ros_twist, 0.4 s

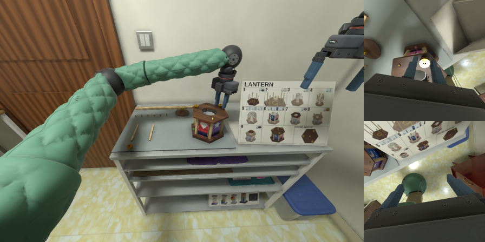R 561 -356 320, 0 0 -100, 0 -100 0, 110. L 711 -91 157, 0 0 -100, -70 -72 0, 33. Base. Camera 148 10 446, 80 14 -59, 16 -99 0

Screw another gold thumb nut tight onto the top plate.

right_twist: {linear: {x: 0.000, y: 0.000, z: 0.000}, angular: {x: 0.00, y: 0.00, z: 0.00}}
right_gripper: {position: 0.110}
left_twist: {linear: {x: -0.001, y: 0.002, z: 0.001}, angular: {x: 0.00, y: 0.00, z: 1.95}}
left_gripper: {position: 0.034}
cmd_vel: {linear: {x: 0.000, y: 0.000}, angular: {z: 0.000}}
